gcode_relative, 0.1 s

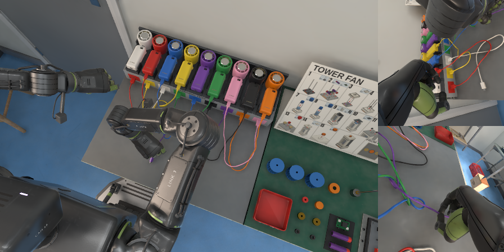R 342 -89 27, 10 -4 -99, -42 -91 -1, 0, tips 18 39 106, 20 50 107, 6 43 70, -10 40 62, -21 39 56. L 450 133 176, 39 18 -90, -42 91 0, 10, tips 17 -29 107, 18 -65 108, 6 -43 74, -10 -40 66, -22 -39 59. Base. Camera 174 -274 951, 30 10 -95, 34 -94 1

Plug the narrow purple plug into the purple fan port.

T1 G91 G1 X-0.1 Y-0.4 Z6.6
T1 M100 (middle) 0.0 0.0 -1.7
T1 M100 (ring) 0.1 -0.1 -1.6
T1 M100 (little) -0.6 0.1 -1.6
